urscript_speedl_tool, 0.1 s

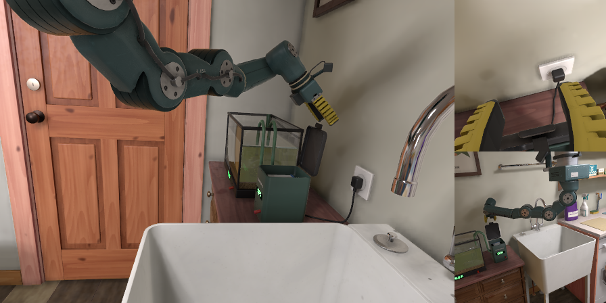R 311 97 813, 69 72 8, 11 0 -99, 60. Base. Camera 426, 2 26 97, 100 -7 0

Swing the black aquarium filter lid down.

speedl(in_tool([0.000, 0.000, 0.000, 0.00, 0.00, 0.00]), a=5)
rq_move(92)
set_base([0.000, 0.000, 0.00])
